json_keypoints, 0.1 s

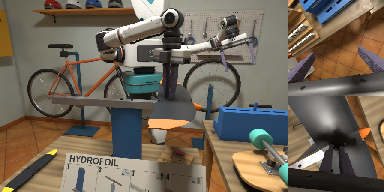R 588 -178 415, 0 0 -100, 95 31 0, 16. L 458 392 483, 34 8 -94, -80 -50 -33, 128. Base. Camera 1102 -547 588, -86 44 -27, 46 89 1
{"right": {"points": [588.5, -178.4, 535.2, 570.9, -183.7, 415.2, 605.5, -172.5, 415.1]}, "left": {"points": [417.0, 382.8, 595.8, 398.6, 355.0, 458.8, 517.0, 429.0, 507.8]}, "base": [0.0, 0.0, 0.000]}

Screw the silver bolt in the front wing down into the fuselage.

{"right": {"points": [588.7, -178.4, 535.1, 576.1, -191.8, 415.2, 600.5, -164.8, 415.1]}, "base": [0.1, 0.0, 0.000]}
